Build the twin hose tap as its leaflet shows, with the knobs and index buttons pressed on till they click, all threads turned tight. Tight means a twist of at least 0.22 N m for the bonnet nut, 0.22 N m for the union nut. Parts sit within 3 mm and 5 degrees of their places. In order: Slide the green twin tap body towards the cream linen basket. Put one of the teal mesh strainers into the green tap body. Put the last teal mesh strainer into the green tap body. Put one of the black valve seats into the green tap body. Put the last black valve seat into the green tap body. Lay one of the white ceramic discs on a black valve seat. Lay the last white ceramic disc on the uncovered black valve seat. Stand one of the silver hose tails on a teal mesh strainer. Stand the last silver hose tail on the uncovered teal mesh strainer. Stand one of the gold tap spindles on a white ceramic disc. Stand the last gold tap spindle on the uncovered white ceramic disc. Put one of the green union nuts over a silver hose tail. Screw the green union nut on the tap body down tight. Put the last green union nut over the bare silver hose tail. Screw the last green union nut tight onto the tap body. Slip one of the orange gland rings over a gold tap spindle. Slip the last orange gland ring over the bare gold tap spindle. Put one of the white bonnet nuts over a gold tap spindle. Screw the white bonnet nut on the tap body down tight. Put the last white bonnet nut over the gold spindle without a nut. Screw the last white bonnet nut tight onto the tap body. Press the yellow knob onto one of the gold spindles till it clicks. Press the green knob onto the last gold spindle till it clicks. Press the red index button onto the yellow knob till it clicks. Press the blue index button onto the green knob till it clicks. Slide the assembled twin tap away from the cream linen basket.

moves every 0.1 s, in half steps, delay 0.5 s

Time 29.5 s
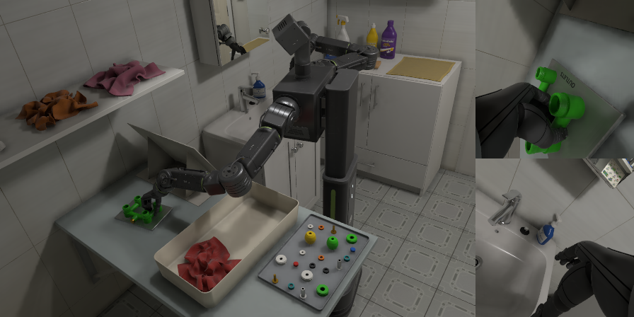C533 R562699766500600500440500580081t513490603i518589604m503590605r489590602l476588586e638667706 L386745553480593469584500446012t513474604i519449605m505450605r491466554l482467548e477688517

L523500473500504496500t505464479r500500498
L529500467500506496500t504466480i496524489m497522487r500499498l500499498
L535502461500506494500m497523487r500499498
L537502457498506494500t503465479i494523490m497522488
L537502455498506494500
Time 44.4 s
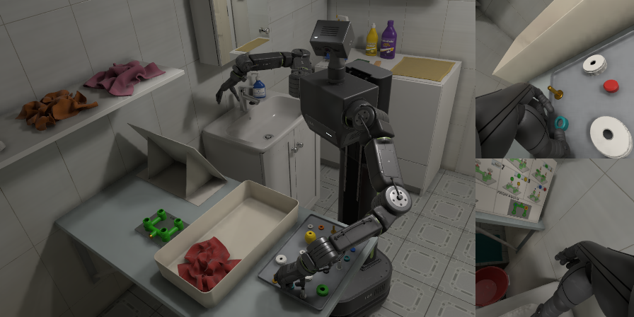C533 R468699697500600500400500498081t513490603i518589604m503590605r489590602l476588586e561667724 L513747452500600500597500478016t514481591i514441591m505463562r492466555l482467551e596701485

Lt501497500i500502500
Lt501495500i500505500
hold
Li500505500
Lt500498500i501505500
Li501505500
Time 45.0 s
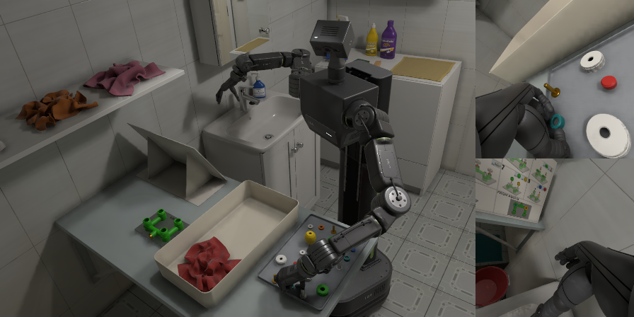C533 R468699697500600500400500498081t513490603i518589604m503590605r489590602l476588586e561667724 L513749452500600499597500478016t514481591i514441591m505463562r492466555l482467551e596702486

Lt500501499i500501499l500500499
Lt500498498i500502498m500500498r500500498l500500498
L503498501i500502498m500500497l501500498
L501488502t501495499i501504499r500500497l501500498
L501476502m500500497l501500498
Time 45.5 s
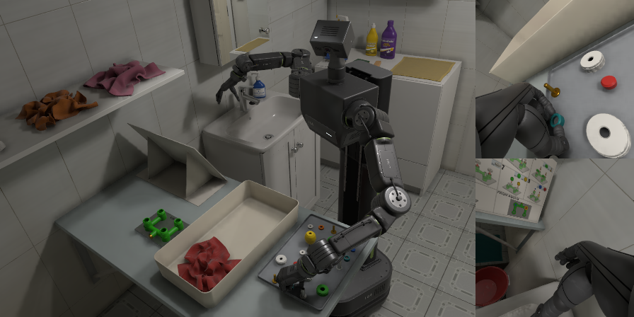C533 R468699697500600500400500498081t513490603i518589604m503590605r489590602l476588586e561667724 L513749452500600499597500478009t515476591i515446592m505463562r492466555l482467551e596702485

L497462502r500500498l500500498
L492454503500498500500i500504499m500500497r500500498l500500498
L481444508500494500500t500496498r500500498l500500498
L471436515500490500500
L455432523501488497500t500495498i501505498m500500498r500499498l500499499
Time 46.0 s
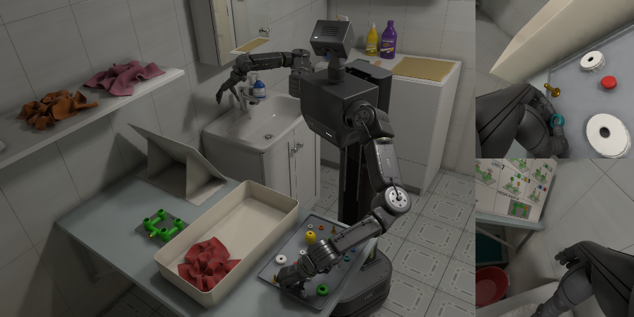C533 R468699697500600500400500498081t513490603i518589604m503590605r489590602l476588586e561667724 L513749452500600500598500478008t515476590i515447591m505463560r492466553l483467548e596702485

L436428531501486497500
L417430539501484497500
L405432545499482498500e423474501
L394436550499480498500t500496498r499499499l500499499e416466504
L389440553499480498500e406464510
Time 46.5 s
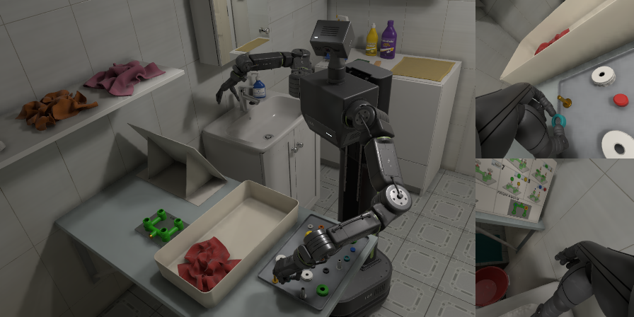C533 R468699697500600500400500498081t513490603i518589604m503590605r489590602l476588586e561667724 L510739453500600499598500480007t515476591i515448592m505463556r492466550l482467545e596699484

L385448555499480498500e399460517
L389458553499480498500e397462526
L405480545499484498500e410472531
L427500535499488498500e429486531
L457508522500492500500
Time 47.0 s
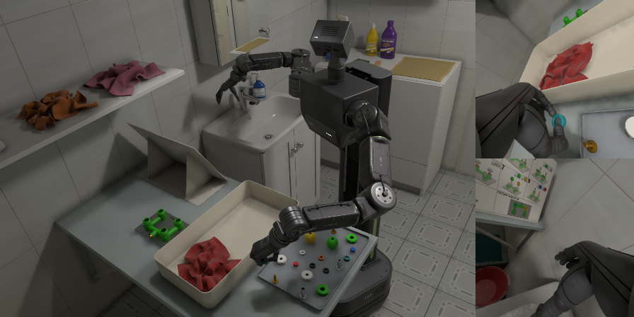C533 R468699697500600500400500498081t513490603i518589604m503590605r489590602l476588586e561667724 L492725461503600500600497492007t515476591i515448592m505463555r492465549l482466544e582695484

L481506511
hold
hold
L503500501498500501500
hold
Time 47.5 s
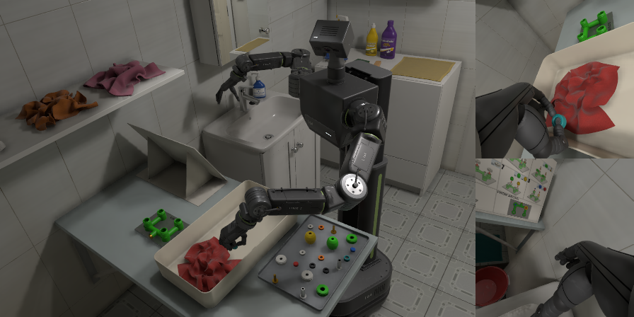C533 R468699697500600500400500498081t513490603i518589604m503590605r489590602l476588586e561667723 L471718471505600500600495505007t515476591i515448592m505463555r491465548l482465544e562688489

hold
hold
hold
L503500498
hold
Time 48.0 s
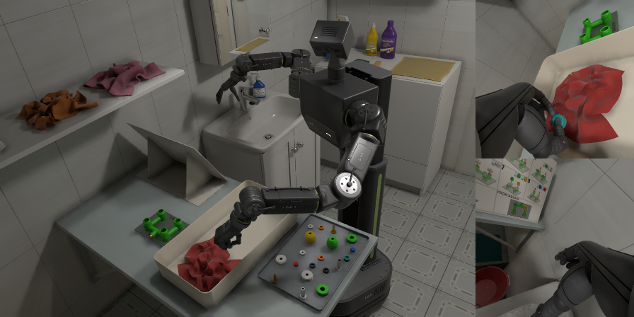C533 R468699697500600500400500498081t513490603i518589604m503590605r489590602l476588586e561668723 L468719473505600500600495507007t515476591i515448592m505463555r491465548l482465544e560688490

L503500498
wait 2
B501499496
B502495483
B505490465
B507486449
B508483440
B508482437
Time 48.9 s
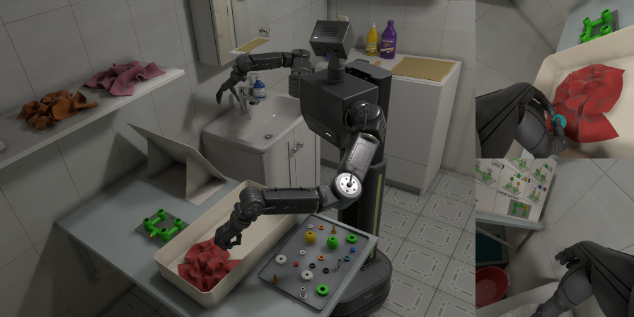C533 R468699697500600500400500498081t513490603i518589604m503590605r489590602l476588586e561668723 L468719473505600500600495507007t515476591i515448592m505463555r491465548l482465544e560688490

B508483441
B507486450
B504490466
B502496484
hold
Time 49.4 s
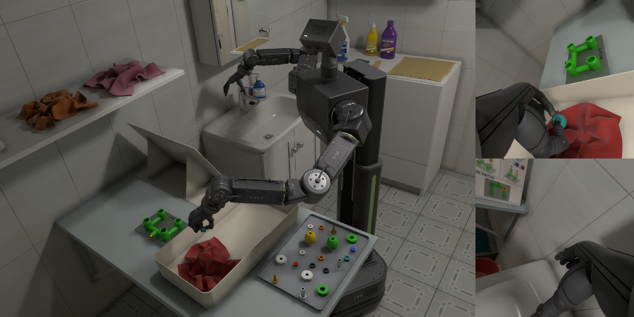C533 R478699720500600500401500514081t513490603i518589604m503590605r489590602l476588586e572667730 L441720499505600499599495491007t515476591i515448592m505463555r491465548l482465544e539688499

hold
hold
hold
hold
hold
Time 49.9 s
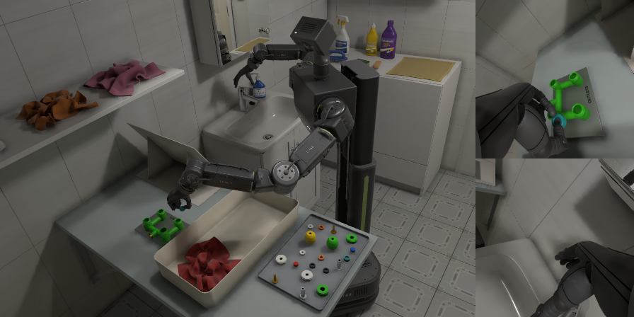C533 R489700738500600499404500527081t513490603i518589604m503590605r489590602l476588586e586668736 L424719523504600498597495478007t515476591i515448592m505463555r491465548l482465544e518688513

Lt501496499
hold
L503498497
hold
hold
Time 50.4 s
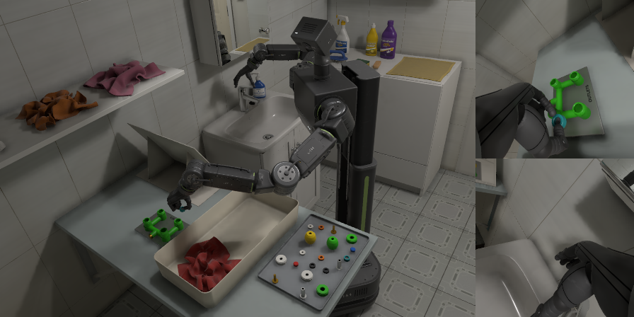C533 R489699737500600500404500527081t513490603i518589604m503590605r489590602l476588586e586668736 L424719523504600498597495478007t515476591i515448592m505463555r491465548l482465544e518688513

L494512508500498500500
L485528516500496500500
L471546526500494500500
L465556531500492500500
L466558532500492500500
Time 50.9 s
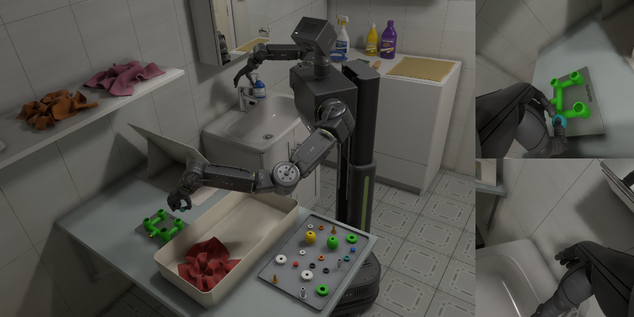C533 R489699737500600500404500527081t513490603i518589604m503590605r489590602l476588586e586668736 L424719522504600498597495478007t515476591i515449592m505463555r491465548l482465544e518688513

L470554527498492499500
L479544519500492500500
L487536513
L495522506
hold
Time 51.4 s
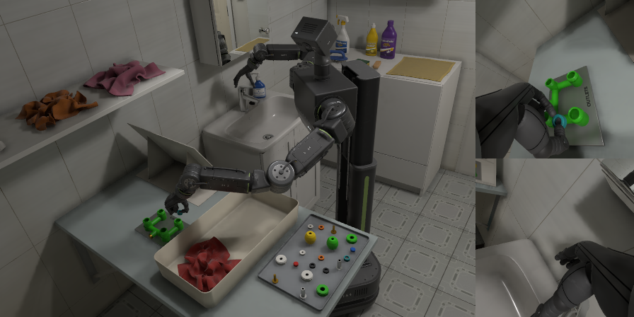C533 R489699737500600500404500527081t513490603i518589604m503590605r489590602l476588586e586668736 L419727526505600499598495481007t515476591i515449592m505463555r491465548l482465544e514690517

L502502501
hold
hold
hold
hold
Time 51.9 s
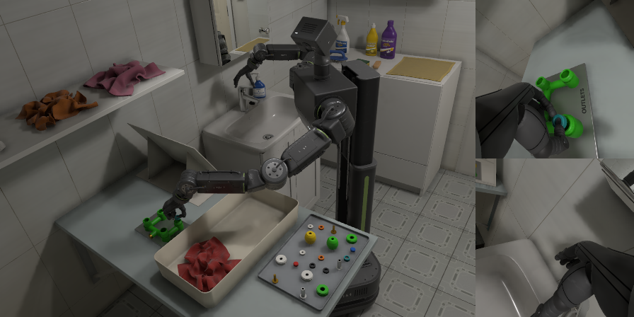C533 R489699737500600500404500527081t513490603i518589604m503590605r489590602l476588586e586668736 L415735530506600499599494486007t515476591i515449592m505463555r491465548l482465544e510691525

L498504496497500487500
L497510495495500478500
L497512497496500479500t501494497
L500510500
L503508500
Lt500495498
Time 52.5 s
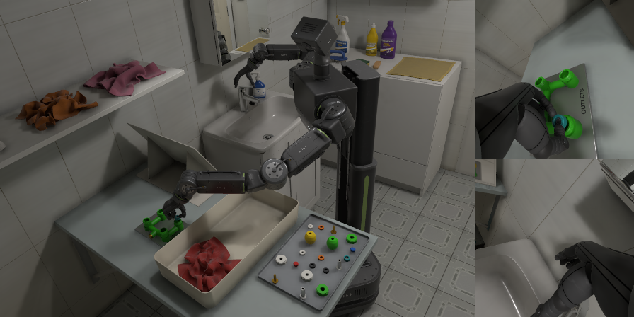C533 R489699737500600500404500527081t513490603i518589604m503590605r489590602l476588586e586668736 L415736530506600499599494486007t515476591i515449592m505463555r491465548l482465544e510692525

L504504498
hold
hold
hold
hold
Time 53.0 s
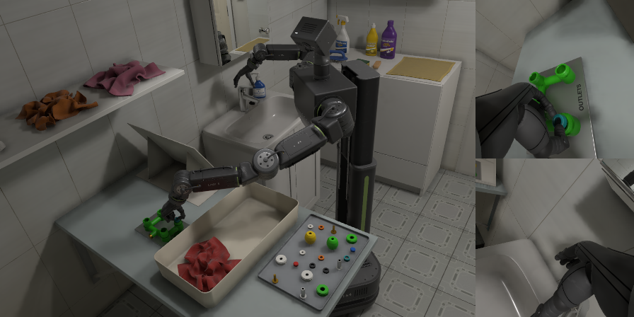C533 R489699737500600500404500527081t513490603i518589604m503590605r489590602l476588586e586668736 L415738530516599497598484486007t516476591i515449592m505463555r491465548l482465544e504686533

hold
Lt500496499i500503499
Lt500499500i500501500
Lt500501500i500499500
Lt500502500i500498500
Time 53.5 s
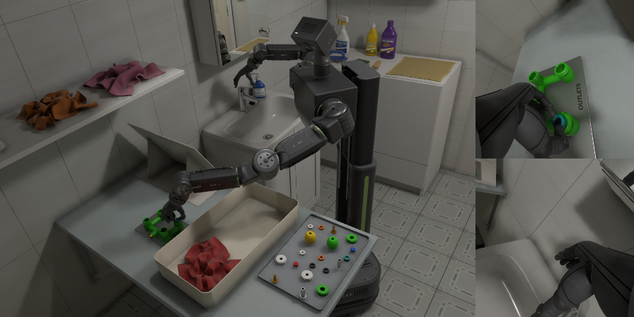C533 R489699737500600500404500527081t513490603i518589604m503590605r489590602l476588586e586668736 L415739530516599497598484486007t515476591i515449592m505463555r491465548l482465544e504686533

Lt500502500i500497500
Li500496500m500500502r500500501l500500501
Lt500499500m500501504r500501504
Lt500499499m500500505r500501503l501502503
Lm500500505l500501503
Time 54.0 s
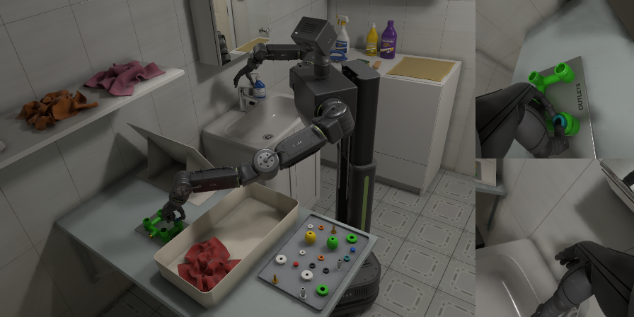C533 R489699737500600500404500527081t513490603i518589604m503590605r489590602l476588586e586668736 L415739530516599497598484486008t515477591i515448592m505463555r491465548l482465544e504686533

Lr500500502
Lt499500500m500500502l500500501
Lm500500501l500500501
Lm500500501r500500502l500500501
L504492498500498500500t500503500i499497500l500500501
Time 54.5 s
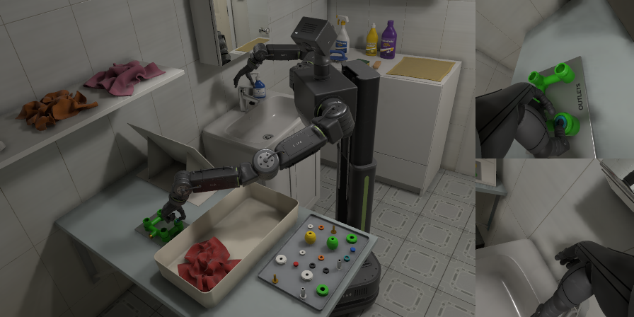C533 R489699737500600500404500527081t513490603i518589604m503590605r489590602l476588586e586668736 L415739530516599497598484486011t515477591i515444592m505463559r491466551l482466546e504686533

L505480497r500500502
L510466490499492502500t500503500l501500501
L521452481500482503500
L534444471502472504500
L547438461501464506500l500501501
L555436455501460506500
L559436450501458506500e556488422
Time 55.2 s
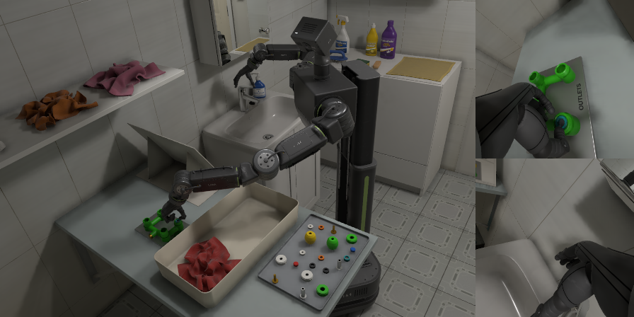C533 R489699737500600500404500527081t513490603i518589604m503590605r489590602l476588586e586668736 L415738530516599497598484486014t514479591i514442592m505463562r491466554l481466549e504686533

L556448450501460506500e554476428
L551468457501466506500e546472437
L539488468500474503500e536480457
hold
hold
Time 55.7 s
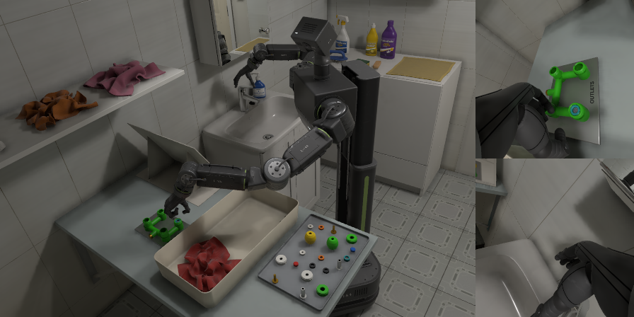C533 R489699737500600500404500527081t513490603i518589604m503590605r489590602l476588586e586668736 L421726524513599499599487506016t514481591i514441592m505463562r491466555l482467550e513689519

hold
hold
hold
hold
hold
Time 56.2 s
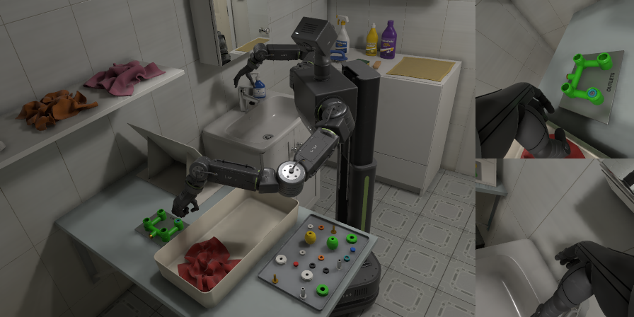C533 R489699737500600500404500527081t513490603i518589604m503590605r489590602l476588586e586668736 L430720516509600502596491528016t514481591i514441592m505463562r491466555l482467550e522685507

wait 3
B498500503
B492498514
L503496500 B482496529
B473494543
B466492555
B461491564
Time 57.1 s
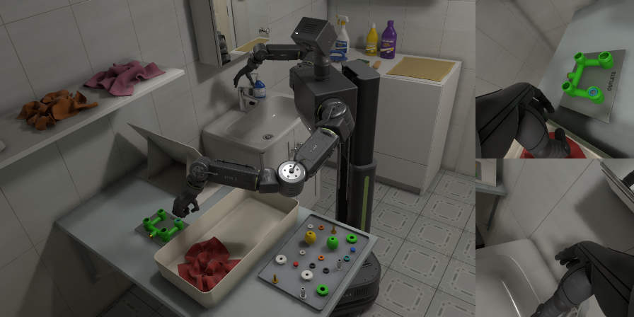C533 R489699737500600500404500527081t513490603i518589604m503590605r489590602l476588586e586668736 L430720516510600502595490529016t514481591i514441592m505463562r491466555l482467550e522684507

B457490570
B456489573
B456488572
B459489568
B464491560
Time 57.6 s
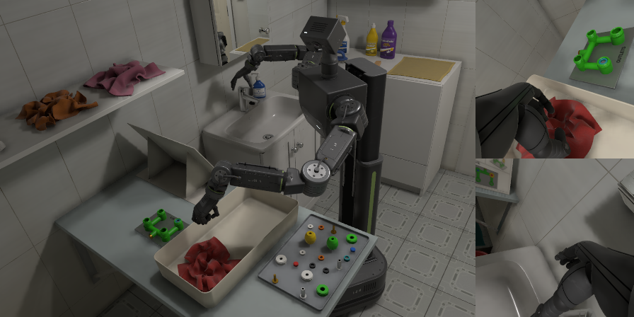C533 R485699730500600500401500515081t513490603i518589604m503590605r489590602l476588586e582668740 L454720503509600503591490540016t514481591i514441592m505463562r491466555l482467550e546684505

B470493549
B478495536
B487498521
hold
hold
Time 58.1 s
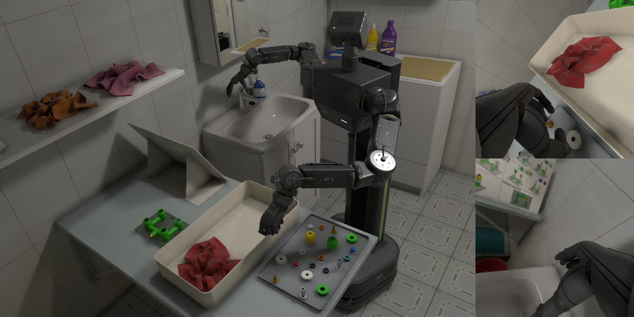C533 R480699712500600500401500489081t513490603i518589604m503590605r489590602l476588586e570668747 L509720485508600505578490562016t514481591i514441592m505463562r491466555l482467550e597684511

hold
hold
hold
hold
hold
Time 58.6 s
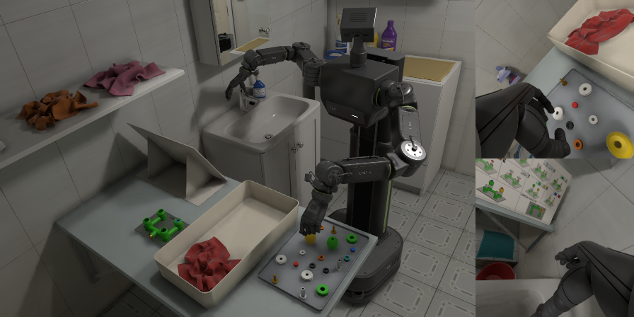C533 R480699705500600500403500477081t513490603i518589604m503590605r489590602l476588586e565668749 L534719482507600506570490571016t514481591i514441592m505463562r491466555l482467550e618684518

hold
L517510495498490501500e516498496
L537520491497480503500e537496491
L560532489497468503500e555504491
L574542485497462503500e562508492
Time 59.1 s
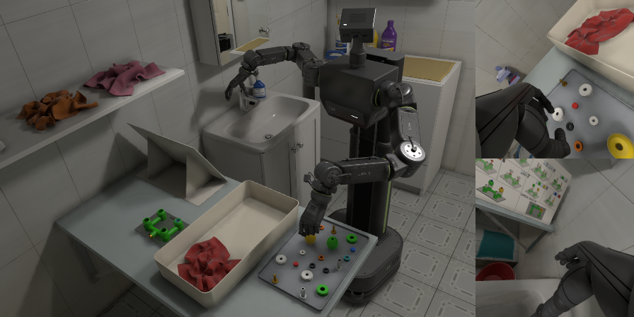C533 R479699705500600500403500477081t513490603i518589604m503590605r489590602l476588586e565668749 L533720482508600506570490571016t514481591i514441592m505463562r491466555l482467550e618684518

L579548483495456504500e563514496
L581550482495454504500e560518499
L581554482495454504500e557520503
L578554484495454504500e549518504
L568556485494458502500
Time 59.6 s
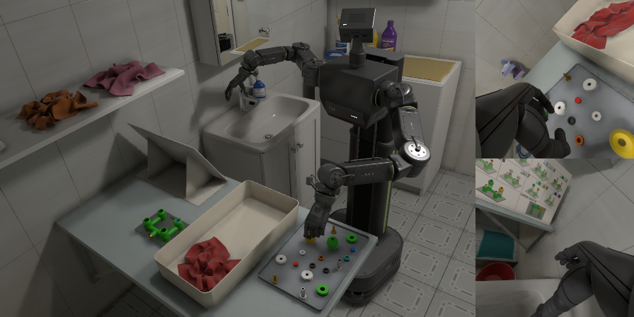C533 R479699704500600500403500477081t513490603i518589604m503590605r489590602l476588586e565668749 L538723481506600505563492577016t514481591i514441592m505463562r491466555l482467550e623684517

L556554488494462502500
L540548492496470500500
L526540496496478500500
L514526498
hold
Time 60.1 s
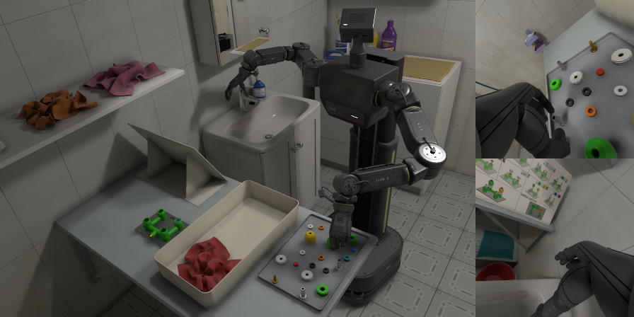C533 R479699704500600500403500477081t513490603i518589604m503590605r489590602l476588586e565668749 L554734477501600503535497594016t514481591i514441592m505463562r491466555l482467550e636688517

L503504501500498500500
hold
hold
hold
L500508500
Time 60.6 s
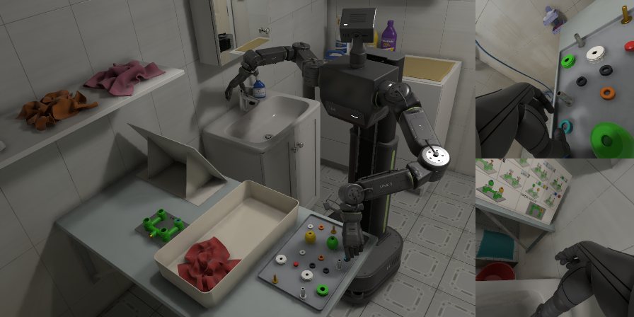C533 R479699704500600500403500477081t513490603i518589604m503590605r489590602l476588586e565668749 L562743475500600500515500599016t514481591i514441592m505463562r491466555l482467550e639691518

L501518502
L503524501
L503522501
L503518501
L501512502
hold
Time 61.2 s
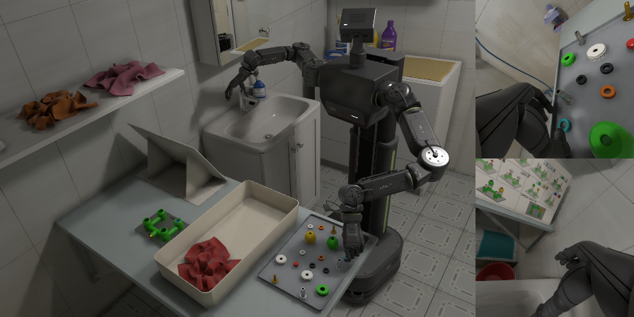C533 R479699704500600500403500477081t513490603i518589604m503590605r489590602l476588586e565668749 L562744475500600500514500599016t514481591i514441592m505463562r491466555l482467550e639692518

hold
L502500499
hold
hold
hold
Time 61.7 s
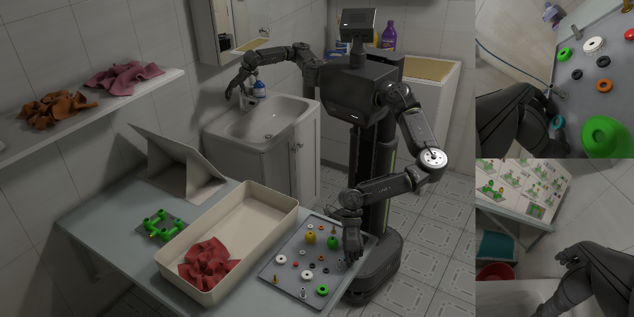C533 R479699704500600500403500477081t513490603i518589604m503590605r489590602l476588586e565668749 L562749475500600500514500599016t514481591i514441592m505463562r491466555l482467550e638693518

Lt501495500i501505500
hold
Lt500496500i500505500
Lt500498500i501505500
Lt500498500i501505500
Lt500501499i501502499
L503500501t500499498i500503497m500500497r500500498l501500498
Lt500498498
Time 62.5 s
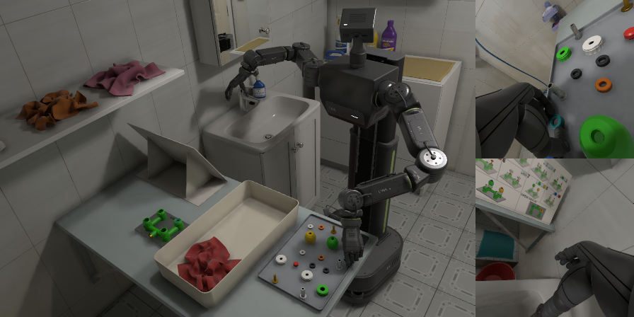C533 R479699704500600500403500477081t513490603i518589604m503590605r489590602l476588586e565668749 L562749475500600500514500599011t515477591i515445592m505463562r491466555l482467550e638694519

L503494501t500495499i500504499r500500498
L503486501m500500497r500500498l501500498
L500474500r500500498
L496464500501502502500m500500497r500500498l500500498
L489452500t500497499i500503499r500500498
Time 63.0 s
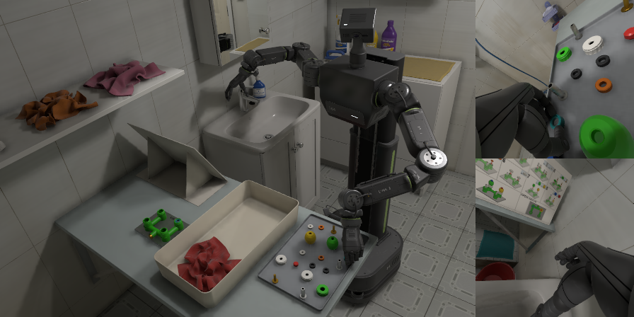C533 R479699704500600500403500477081t513490603i518589604m503590605r489590602l476588586e565668749 L562749475500600500514500599009t515477590i515448591m505463562r491466555l482467550e638694519

L482444499503504501500r500499498l500499499e488476492
L471438499502506499500r500499499e476464488
L457432496504506498500m500500501e460452486
L444426495504506498500e447442487
L432422493504508498500e435434490
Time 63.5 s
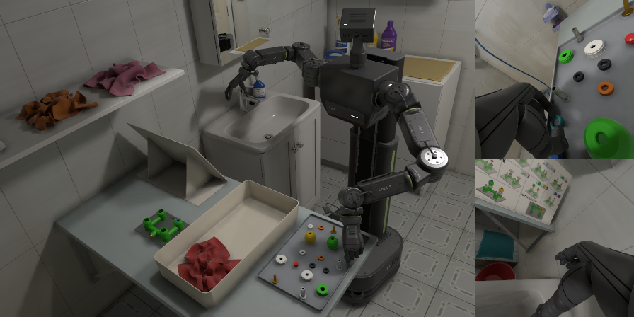C533 R479699704500600500403500477081t513490603i518589604m503590605r489590602l476588586e565668749 L562746475500600500514500599008t514476591i515448592m505463557r492466552l483467547e639692518

L422422493504508500500e422430495
L412422490504508500500e408424503
L415436492504508500500e409438511
L425462492e416462517
L450486494500504500500e441484515
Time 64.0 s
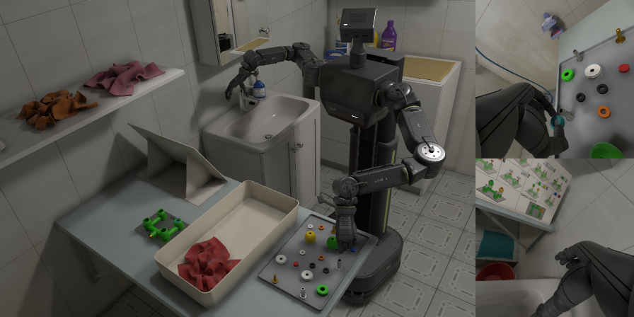C533 R479699704500600500403500477081t513490603i518589604m503590605r489590602l476588586e565668749 L555733475500600502518498598007t514476591i515448592m505463557r492465550l482466546e633685516

L473498498t501496498i501505498
L491500499500502500500t501495498m500500499
L500500500t501497499i501504499
hold
Lm500500501
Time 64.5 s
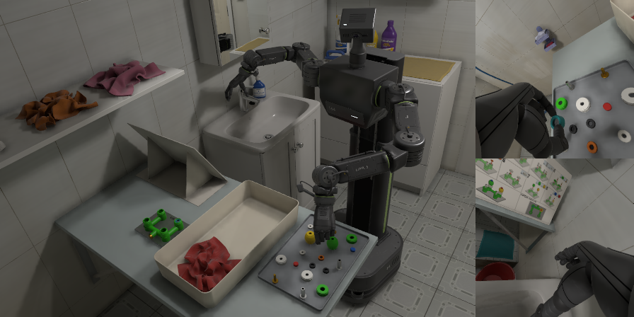C533 R479699704500600500403500477081t513490603i518589604m503590605r489590602l476588586e565668749 L537719473501600506523494597007t514476591i515448592m505463557r492465550l482466546e615672517

Lt500496498
B503500494
B509501482
B516502469
B521502457
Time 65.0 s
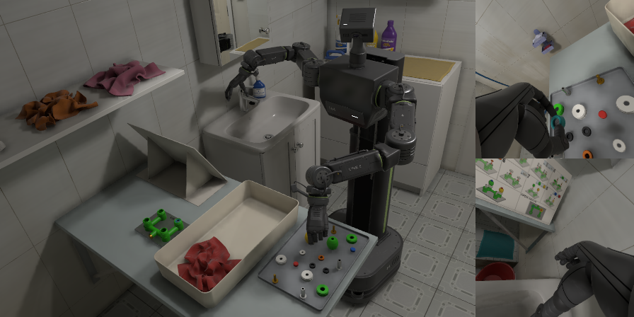C533 R479699704500600500403500477081t513490603i518589604m503590605r489590602l476588586e565668749 L534719472502600506525494597007t515476591i515449593m505463556r492465550l482466546e611671518

B526501447
B531502438
B535502431
B537502426
B539502423
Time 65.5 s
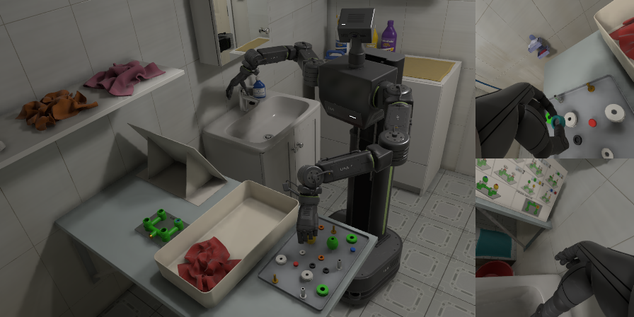C533 R481699709500600500402500482081t513490603i518589604m503590605r489590602l476588586e568667749 L523719475502600506529494595007t515476591i515448593m505463557r492465550l482466546e602671516

B539502422
B538501424
B536501428
B533502434
B529502442
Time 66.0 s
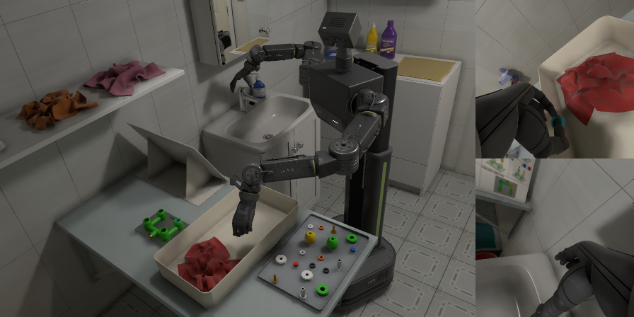C533 R486699728500600500400500506081t513490603i518589604m503590605r489590602l476588586e581668747 L473720490503600505551494586007t515476591i515448593m505463557r492465550l482466546e560671512

B524501453
B518501464
B511501476
B505501488
hold
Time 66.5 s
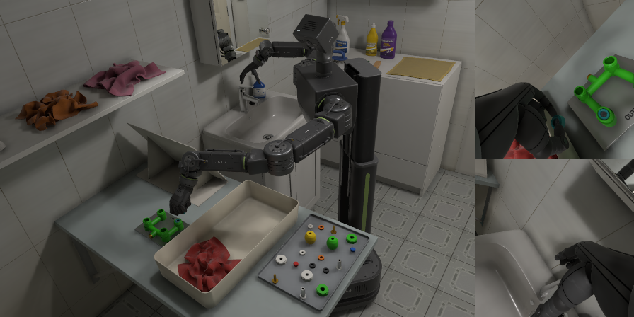C533 R498699748500600500405500533081t513490603i518589604m503590605r489590602l476588586e595668741 L421720523505600504572494569007t515476591i515448593m505463557r492465550l482466546e511671520

hold
hold
hold
hold
hold
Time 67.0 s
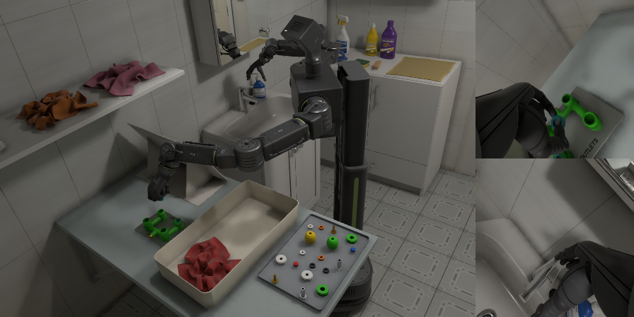C533 R506699756500600499410500544081t513490603i518589604m503590605r489590602l476588586e601668737 L402719542505600503580494560007t515476591i515448593m505463557r492465550l482466546e491671528

hold
L498512504
L491530509
L482548515
L479558518500498500500
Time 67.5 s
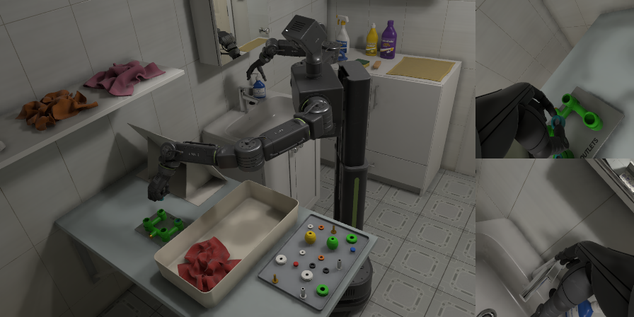C533 R506699756500600500410500544081t513490603i518589604m503590605r489590602l476588586e601668737 L402719541505600504580494560007t515476591i515448593m505463557r492465550l482466546e491671528

L480556519
L484552516
L489542512i500504497
L493534508
L496522503t501497499
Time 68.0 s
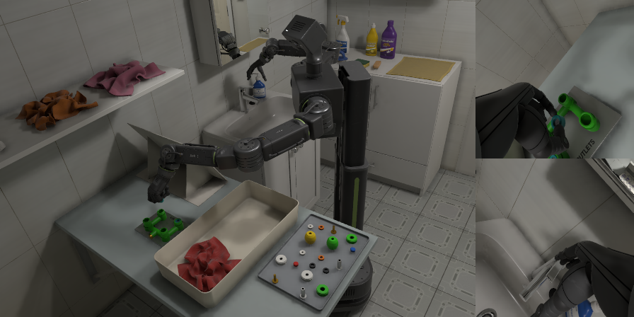C533 R506699756500600500410500544081t513490603i518589604m503590605r489590602l476588586e601668737 L401724543505600504580494560007t515476591i515448593m505463557r492465550l482466546e490673531

hold
hold
hold
L503498499
hold
